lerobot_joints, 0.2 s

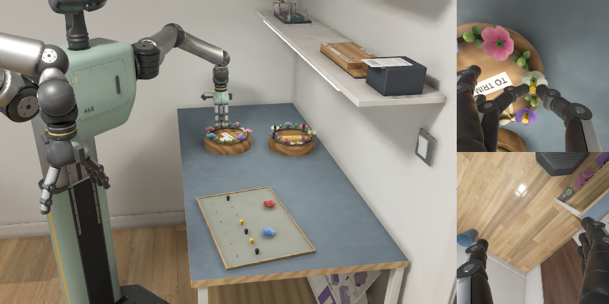R joints -16 135 26 124 -66 37 59, 420 -324 393, 0 0 -100, 0 100 0, 126, tips 0 -75 145, 23 74 147, 0 74 147, -23 74 147. L joints 79 121 -120 64 -56 24 -12, -25 794 98, 3 -3 -100, -64 77 -4, 7, tips 0 13 144, 23 -78 145, 0 -12 146, -23 -77 145. Torso joints 831. Base. Camera 1249 -820 944, -54 71 -45, 80 60 -1
{"right_j1.pos": -15.9, "right_j2.pos": 134.9, "right_j3.pos": 26.3, "right_j4.pos": 123.8, "right_j5.pos": -65.7, "right_j6.pos": 36.6, "right_j7.pos": 58.9, "right_grip.pos": 100, "right_thumb_x.pos": 0.0, "right_thumb_y.pos": -75.3, "right_thumb_z.pos": 145.1, "right_index_x.pos": 23.0, "right_index_y.pos": 73.6, "right_index_z.pos": 146.7, "right_middle_x.pos": 0.0, "right_middle_y.pos": 73.6, "right_middle_z.pos": 146.7, "right_ring_x.pos": -23.0, "right_ring_y.pos": 73.6, "right_ring_z.pos": 146.7, "left_j1.pos": 78.9, "left_j2.pos": 120.9, "left_j3.pos": -119.9, "left_j4.pos": 64.0, "left_j5.pos": -56.2, "left_j6.pos": 23.9, "left_j7.pos": -12.4, "left_grip.pos": 6, "left_thumb_x.pos": 0.0, "left_thumb_y.pos": 13.1, "left_thumb_z.pos": 144.5, "left_index_x.pos": 23.0, "left_index_y.pos": -77.7, "left_index_z.pos": 145.1, "left_middle_x.pos": 0.0, "left_middle_y.pos": -12.1, "left_middle_z.pos": 145.7, "left_ring_x.pos": -23.0, "left_ring_y.pos": -77.5, "left_ring_z.pos": 145.4, "t1.pos": 830.6, "forward.pos": 0.0, "left.pos": 0.0, "turn_left.pos": 0.0}

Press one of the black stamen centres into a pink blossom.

{"right_j1.pos": -15.9, "right_j2.pos": 134.9, "right_j3.pos": 26.2, "right_j4.pos": 123.8, "right_j5.pos": -65.7, "right_j6.pos": 36.6, "right_j7.pos": 58.9, "right_grip.pos": 100, "right_thumb_x.pos": 0.0, "right_thumb_y.pos": -75.3, "right_thumb_z.pos": 145.1, "right_index_x.pos": 23.0, "right_index_y.pos": 73.6, "right_index_z.pos": 146.8, "right_middle_x.pos": 0.0, "right_middle_y.pos": 73.6, "right_middle_z.pos": 146.8, "right_ring_x.pos": -23.0, "right_ring_y.pos": 73.6, "right_ring_z.pos": 146.8, "left_j1.pos": 79.9, "left_j2.pos": 120.8, "left_j3.pos": -121.1, "left_j4.pos": 63.5, "left_j5.pos": -55.4, "left_j6.pos": 24.2, "left_j7.pos": -12.5, "left_grip.pos": 0, "left_thumb_x.pos": 0.0, "left_thumb_y.pos": 6.7, "left_thumb_z.pos": 142.1, "left_index_x.pos": 23.0, "left_index_y.pos": -78.0, "left_index_z.pos": 145.1, "left_middle_x.pos": 0.0, "left_middle_y.pos": -0.9, "left_middle_z.pos": 141.2, "left_ring_x.pos": -23.0, "left_ring_y.pos": -77.1, "left_ring_z.pos": 145.6, "t1.pos": 830.6, "forward.pos": 0.0, "left.pos": 0.0, "turn_left.pos": 0.0}
